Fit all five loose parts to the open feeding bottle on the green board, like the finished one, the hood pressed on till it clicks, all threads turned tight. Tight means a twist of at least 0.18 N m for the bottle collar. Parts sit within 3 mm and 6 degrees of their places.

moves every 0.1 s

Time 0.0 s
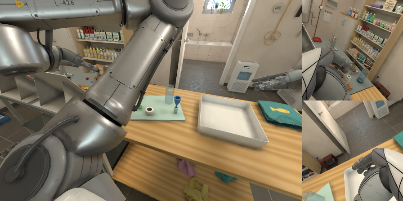C535 R598556346424549543561530574104t509490633i525612635m507613635r489613631e631576236 L437539357548553570580508440104t509510633i525388635m506387635r489387631e507503336

R499499499 L499499499
L499499499 B501500504
B505499515
B510498530
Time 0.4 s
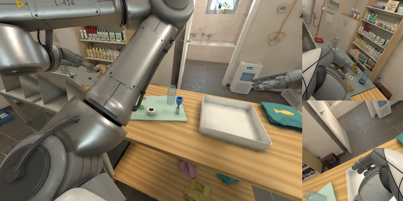C535 R598555346424549543561529574104t509490633i525612635m507613635r489613631e631576235 L437539358548553570580508440104t509510633i525388635m506387635r489387631e508503336

B514497545
B518496556
B521496565
B523496571
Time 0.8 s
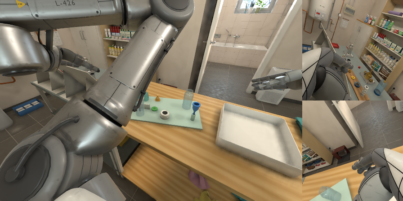C535 R598556346424548543561530574104t509490633i525612635m507613635r489613631e630576232 L437539358548553570580508440104t509510633i525388635m506387635r489387631e509503335

B523496573
B523496571
B521496566
B518496557
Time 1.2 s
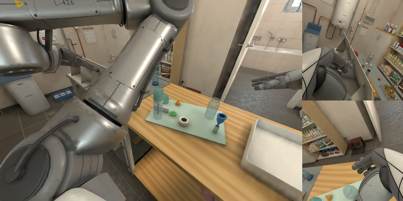C535 R598556346424549543561530574104t509490633i525612635m507613635r489613631e630576233 L437539357548553570580508440104t509510633i525388635m506387635r489387631e508503335

B515497546
R500498497 B511498532
B505499517
hold
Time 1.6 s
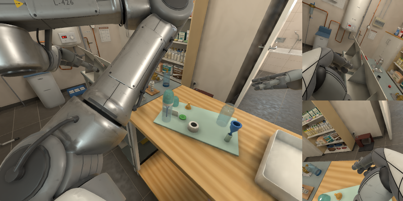C536 R598556346424549543561530574104t509490633i525612635m507613635r489613631e631576236 L437539357548553570580508440104t509510633i525388635m506387635r489387631e506503335

hold
hold
hold
hold
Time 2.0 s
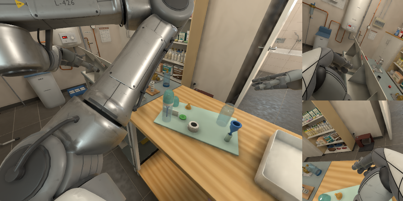C535 R598555346424549543561530574104t509490633i525612635m507613635r489613631e631576237 L437539358548553570580508440104t509510633i525388635m506387635r489387631e507503336

hold
hold
hold
Li499500500m500502500
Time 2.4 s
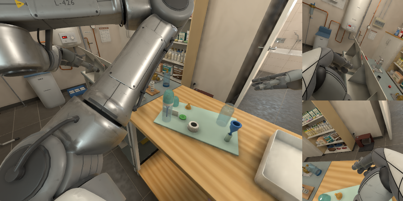C535 R598555346424549543561530574104t509490633i525612635m507613635r489613631e631576237 L437539357548553570580508440104t509510633i525388635m506387635r489387631e507503336

Li497500500m499521498r499511501
Li494500500m498547484r499545493
Li493500500m500559458r500563468
Lm501543454r501555443
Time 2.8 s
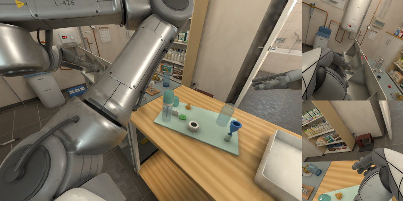C535 R598555346424549543561530574104t509490633i525612635m507613635r489613631e631576236 L437539357548553570580508440078t509510633i518387634m505444607r487443613e507503336

Li497500500m502518466r502526449
Lm501504486
Lm500501493
Lm500500495r500500498
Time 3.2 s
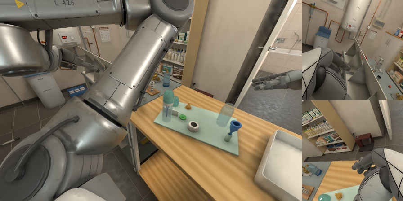C535 R598555346424549543561530574104t509490633i525612635m507613635r489613631e631576236 L437539357548553570580508440074t509510633i516388634m507453584r489457573e507503336

hold
L497497498500499500500
L494494498501498501500e504506503
L491490497501496502500e504510505
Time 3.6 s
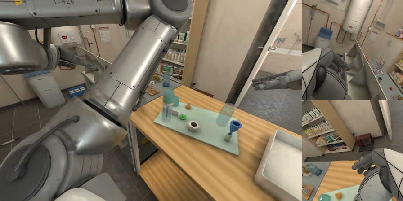C535 R598555346424549543561530574104t509490633i525612635m507613635r489613631e631576237 L435538357546553571581509442074t509510633i516388634m507453580r489457572e506503337

L488486497502494503500e504512506
L486482496503493504500e503513507
L484477494503492505500e502515509
L483472493503490506500e502518510
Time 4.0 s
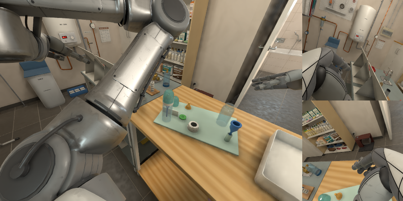C535 R598555346424549543561530574104t509490633i525612635m507613635r489613631e631576237 L429529356534554577586516452074t509510633i516388634m507453580r489457572e505507340

L484468492504489507500e502520511
L487463491506488508500e501523512
L490457489507488510500e500525514
L495453488508487511500e499528514
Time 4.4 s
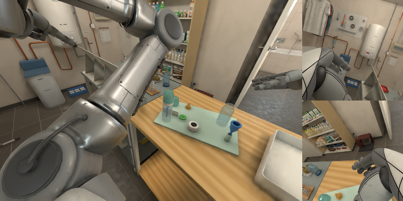C535 R598556346424549543561530574104t509490633i525612635m507613635r489613631e631576236 L422512352512550586590531469074t509510633i516388634m507453580r489457572e504514345

L502450487508487512500e498531515
L512447487509487514500e497533514
L522445487510488516500e495535516
L534445489511489518500e494538516
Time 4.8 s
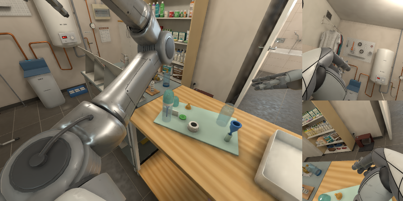C535 R598555346424549543561530574104t509490633i525612635m507613635r489613631e631576236 L428489347485539591585552491074t509510633i516388634m507453580r489457572e502526351

L546449492511490519500e492540515
L560454496512492521500e489543515
L572460502513495523500e484544515
L573460512518501524500e466540519
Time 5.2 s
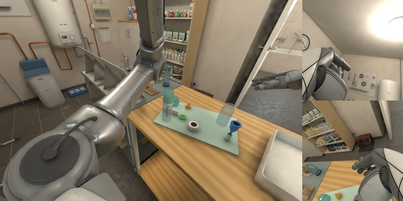C535 R598555346424549543561530574104t509490633i525612635m507613635r489613631e631576237 L450471346467519592567573509074t509510633i516388634m507453580r489457572e496541357

L554457523522511521500e444528522
L530459527521520516500e427512519
L516464523517525512500e422503513
L515472518512526511500e420499506
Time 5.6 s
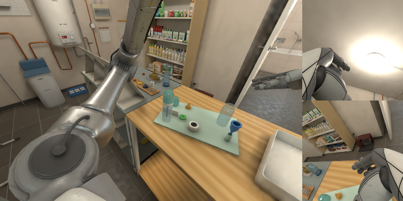C535 R598555346424549543561530574104t509490633i525612635m507613635r489613631e631576236 L469451358491484598551584518074t509510633i516388634m507453580r489457572e469546364

L517482513508522511500e419499500
L515492509506516511500e421498492
L513500506504511510500e424496486
L513505505502509510500e425491479
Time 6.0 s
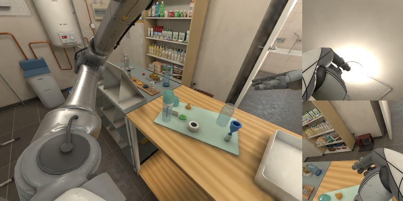C535 R598556346424549543561530574104t509490633i525612635m507613635r489613631e631576236 L477449363514477596541590515074t509510633i516388634m507453580r489457572e436544362

L513509506500508510500e430487473
L514514508497508510500e436483468
L514518510495507510500e443479464
L513521511492507509500e450475461
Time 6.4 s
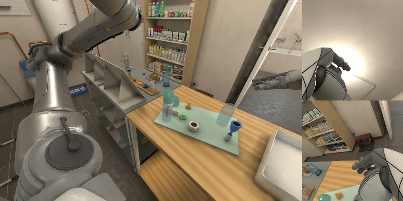C535 R598555346424549543561530574104t509490633i525612635m507613635r489613631e631576236 L483456368526485595529595507074t509510633i516388634m507453580r489457572e409536349

L511523512490506508500e458472459
L508525512489504507500e464470457
L505526512488503505500e471468456
L502527511488502504500e478468458
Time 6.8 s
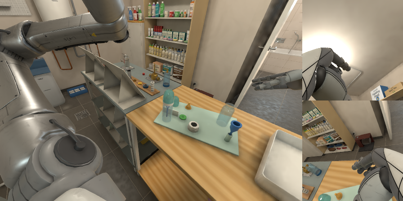C535 R598555346424549543561530574104t509490633i525612635m507613635r489613631e631576236 L486467374531500595522597493074t509510633i516388634m507453580r489457572e393524331

L500527510487501503500e484469460
L496525509487500502500e489471461
L495524509488499501500e494472464
L493522507489498500500e498473467
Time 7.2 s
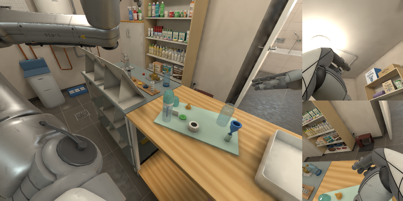C535 R598555346424549543561530574104t509490633i525612635m507613635r489613631e631576237 L486480380531519593519595474074t509510633i516388634m507453580r489457572e388511314

L493520506490498499500e501475470
L492516504491497499500e503477474
L492515503492497499500e505480478
L493512502494497499500e506483481
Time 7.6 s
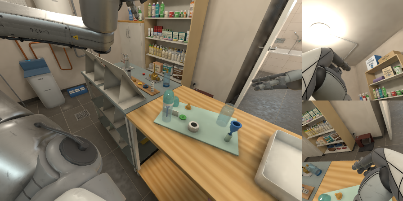C535 R598556346424549543561530574104t509490633i525612635m507613635r489613631e631576237 L483488383528529591522591464074t509510633i516388634m507453580r489457572e388501302

L494509501495497499500e506486485
L495507501496498499500e506489489
L496505500497499499500e504491492
L497503499498499500500
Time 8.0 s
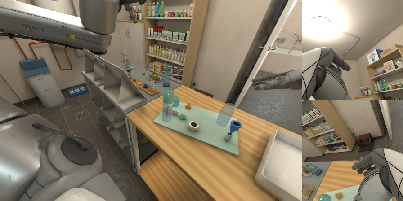C535 R598555346424549543561530574104t509490633i525612635m507613635r489613631e631576237 L480492384526534590525588459074t509510633i516388634m507453580r489457572e390497296

hold
hold
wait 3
L499498496
hold
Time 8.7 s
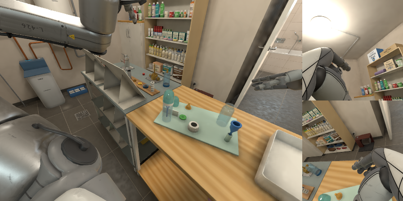C535 R598556346424549543561530574104t509490633i525612635m507613635r489613631e631576237 L480492383526535590524588459074t509510633i516388634m507453580r489457572e390496295

L499498497
hold
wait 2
L499499499500500499500
L497501501498500496500
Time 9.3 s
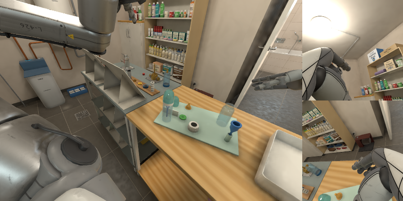C535 R598556346424549543561530574104t509490633i525612635m507613635r489613631e631576237 L480492383526535590525588459074t509510633i516388634m507453580r489457572e390496295

L494504505496500493500e496510513
L491508509493499490500e493518520
L491512513491500487500e492524527
L495517515489501484500e493528533
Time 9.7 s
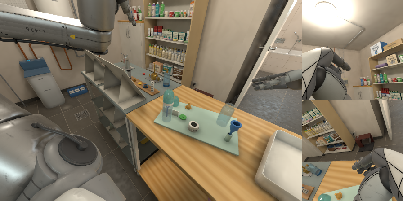C535 R598555346424549543561530574104t509490633i525612635m507613635r489613631e631576237 L477495388531539586537579451074t509510633i516388634m507453580r489457572e387503301

L501523516486501482500e497532540
L510528515483503482500e503536547
L522531513481505483500e510537552
L535534508480506485500e520535557
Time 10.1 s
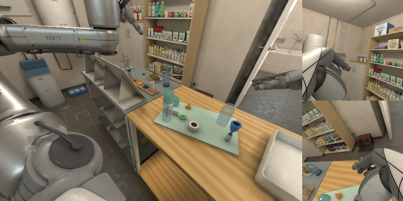C535 R598555346424549543561530574104t509490633i525612635m507613635r489613631e631576237 L482508394547549573552552432074t509510633i516388634m507453580r489457572e387517318

L549536502478508488500
L563534492478511491500e542526558
L572531481478513495500e551518554
L577525469480514499500e559509549
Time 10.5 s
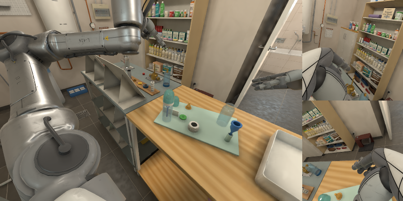C535 R598555346424549543561530574104t509490633i525612635m507613635r489613631e631576236 L504522392563559551547523415074t509510633i516388634m507453580r489457572e403528341

L578521458482515503500e565501542
L574517449485515507500e568493533
L568514442488515509500e569485523
L559511439491514511500e566480514
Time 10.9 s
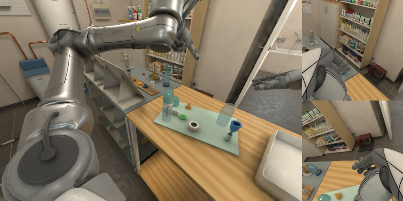C535 R598555346424549543561530574104t509490633i525612635m507613635r489613631e631576236 L540533369565574517525500403074t509510633i516388634m507453580r489457572e431525356

L548509440494512513500e563476506
L538508443497511513500e557476500
L530507448499509512500e550477496
L522506456499508511500e541480493
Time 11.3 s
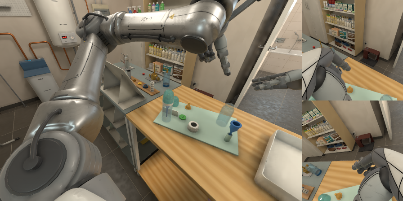C535 R598556346424549543561530574104t509490633i525612635m507613635r489613631e631576236 L557537345552585504510499400074t509510633i516388634m507453580r489457572e456514356

L515504466500506509500e532484492
L509503475501504507500e523489494
L504501485501502504500e515494496
L501500493
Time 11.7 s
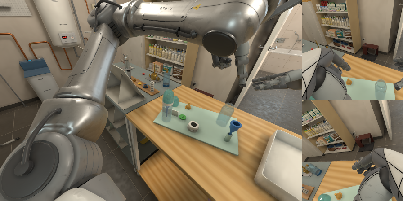C535 R598555346424549543561530574104t509490633i525612635m507613635r489613631e630576237 L561539334543590502503500400074t509510633i516388634m507453580r489457572e466508353

hold
hold
hold
hold
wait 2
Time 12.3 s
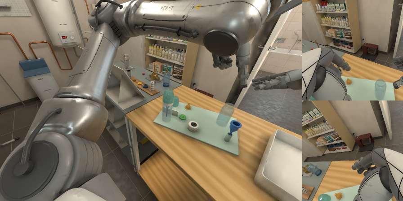C535 R598555346424549543561530574104t509490633i525612635m507613635r489613631e631576236 L561539333542591502503500400074t509510633i516388634m507453580r489457572e466508353

hold
L499499500
hold
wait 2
Re504493495
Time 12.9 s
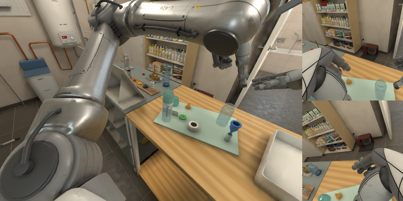C535 R598555346424549543561530574104t509490633i525612635m507613635r489613631e631576236 L561539334542591502503500400074t509510633i516388634m507453580r489457572e466508353

R499499499e510480488
Re512471486
Re511470485
Re510467484
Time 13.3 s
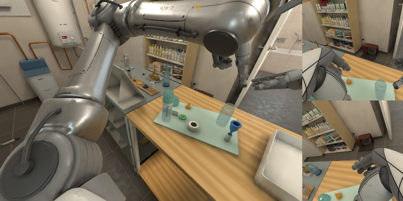C535 R598555346424549543561530574104t509490633i525612635m507613635r489613631e635566230 L561539334543591502503500400074t509510633i516388634m507453580r489457572e466508353

Re508466486
Re505468488 Le501502501
Re503468490
Re501475494
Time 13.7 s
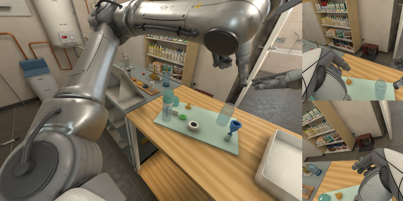C535 R598555346424549543560530574104t509490633i525612635m507613635r489613631e638551224 L561539334542591502503500400074t509510633i516388634m507453580r489457572e466508353

L499500499
hold
hold
hold
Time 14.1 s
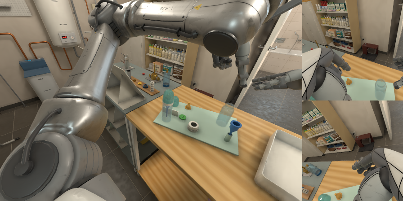C535 R598555346424549543561530574104t509490633i525612635m507613635r489613631e638548223 L561540334542591502503500400074t509510633i516388634m507453580r489457572e466508353

hold
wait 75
R503509500501499498500i500499500m500499500r500499500 L504509498t500497500i500505501
R508521501503498497500t501504501i500496501m500496500r500496500 L509520498500499500500t501494501i500508501
R513533502504497496500t500511503i500494502 L515532499t501491501i500510501
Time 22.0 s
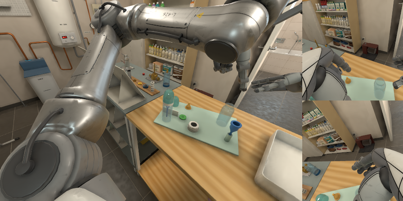C535 R599558347424550543560528575104t509490633i525611635m507612635r489613631e639551223 L563542334542591502504500400070t509508633i516391635m507453580r489457572e469510354

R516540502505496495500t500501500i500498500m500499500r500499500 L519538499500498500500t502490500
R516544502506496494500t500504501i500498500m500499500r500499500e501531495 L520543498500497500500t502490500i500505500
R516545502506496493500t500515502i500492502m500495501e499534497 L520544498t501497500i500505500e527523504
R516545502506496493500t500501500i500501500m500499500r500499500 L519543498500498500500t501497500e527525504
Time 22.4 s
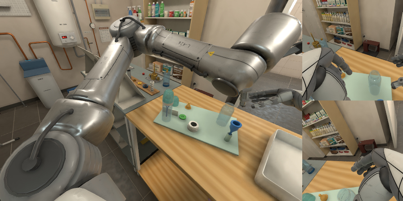C535 R607578348426553542557515581092t510499635i525606636m506608635r489609631e639564221 L572561333542591503507500400053t511496634i516401635m507453580r489457572e480518356

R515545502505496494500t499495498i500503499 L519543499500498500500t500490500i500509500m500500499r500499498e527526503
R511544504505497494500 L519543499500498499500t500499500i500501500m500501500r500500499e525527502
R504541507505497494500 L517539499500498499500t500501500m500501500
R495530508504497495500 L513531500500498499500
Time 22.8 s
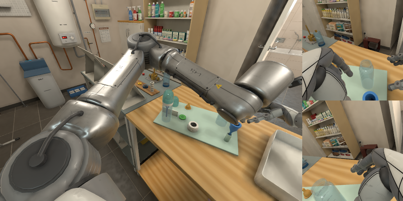C535 R612598350429556542553504585096t509494634i525604637m506609635r489609631e636580221 L580580333542591504510500401048t511493634i516405636m507453580r489457571e490529357

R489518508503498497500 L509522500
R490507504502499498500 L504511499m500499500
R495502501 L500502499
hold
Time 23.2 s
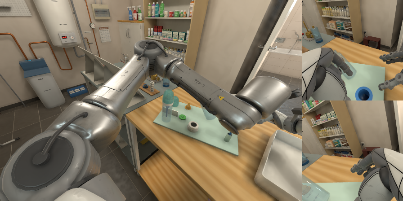C535 R609603352430557542551500586097t509494633i525604637m506609635r489609631e634584223 L583586333542591504511500401050t511495634i516404635m507453580r489457571e494534357

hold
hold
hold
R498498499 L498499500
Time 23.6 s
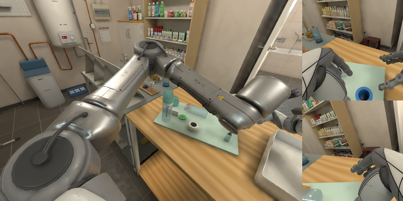C535 R609603352430557542551500586097t509494633i525604637m506609635r489609631e634584223 L583586333542591504511500401050t511495634i516404635m507453580r489457571e494534357

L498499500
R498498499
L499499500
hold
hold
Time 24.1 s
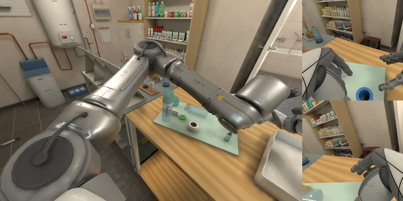C535 R609603352430557542551500586097t509494633i525604637m506609635r489609631e634584223 L583586334542591504511500401050t511495634i516404635m507453580r489457571e493534357

R495495503499500498500t501504500m500497500r500496500 L494487499
R491491507498501496500i500503498m500496500 L490473498500499500500
R488489509497500495500i500503498 L485460497e488475497
R489490508497500494500i500504498 L482453498e483470496
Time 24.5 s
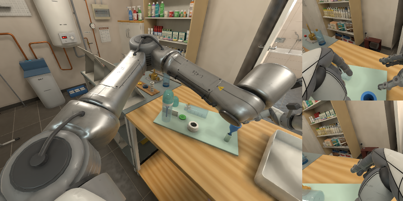C535 R607601354432561541552500586091t510497633i524604637m506606635r489606631e634579226 L580579333542591505512500401050t511495634i516404635m507453580r489457571e490528356

R489490508497500494500i501504498 L480448500500499500500e479469496
R489490509497500494500i501505498 L478448502e474464493
R487490510496500494500i501504498 L477449505500499501500e469460490
R485490511496501493500i500502498 L475450508500499501500e468468491
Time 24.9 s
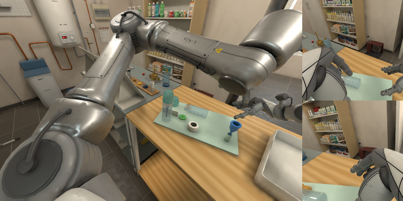C535 R602597359438569537551500586090t510498633i525603637m506605635r489605631e634570232 L571555334542591505513500401050t511495634i516404635m507453580r489457571e478512353

R481492513495501492500 L473451512e467479495
R477495514494500491500 L472454516500499500500e464479493
R474499516494500490500i500501499 L472457518e463478489
R471503516494500489500 L473459517500499500500e467485491
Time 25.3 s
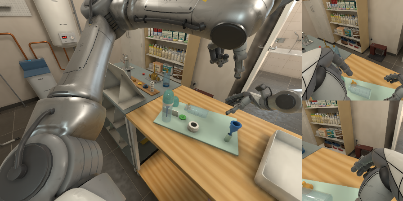C535 R594596365447579532552500586091t510498633i525605636m506605635r489605631e630559242 L559536341542591506514500401050t511495634i516404635m507453580r489457571e462502350

R468506516493500488500 L478466514e476493495
R468507516493500487500 L485476510e486496497
R468508516493501487500 L492487505
R468508516492501487500
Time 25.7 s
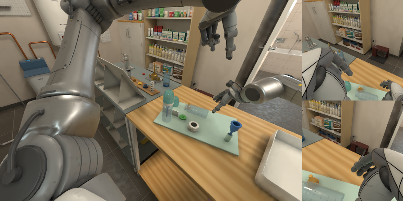C535 R581600372462590523552500585091t510498633i525605636m506605635r489605631e619551257 L553525346542591505515499401050t511495634i516404635m507453580r489457571e454499348

R468508516492500487500
R469508515493500487500
R473507512495500489500
R479505509496500492500
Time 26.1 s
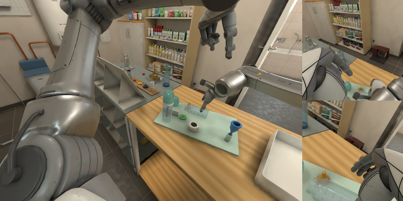C535 R569604378479597513552500585091t510498633i525605636m506605635r489605631e603546270 L553525346542591506515499401050t511495634i516404635m507453580r489457571e454499347

R489502504498500496500
hold
hold
hold
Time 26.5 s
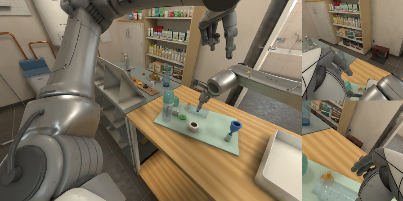C535 R567605380482598511552500585091t510498633i525605635m506605635r489605631e599545273 L553525346542591506515499401050t511495634i516404635m507453580r489457571e454499348

hold
hold
R500499498 L500499497
L501499497
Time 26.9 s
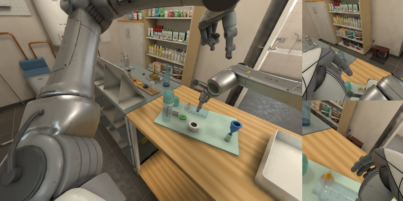C535 R566605380482598511552500585091t510498633i525605636m506605635r489605631e599545273 L553525346542591506515499401050t511495634i516404635m507453580r489457571e454499348

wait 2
L500499498
hold
R500503498t501505501i500497500m500497500r500496500
R500512498500501500500t501509501i500493500m500493500r500493500
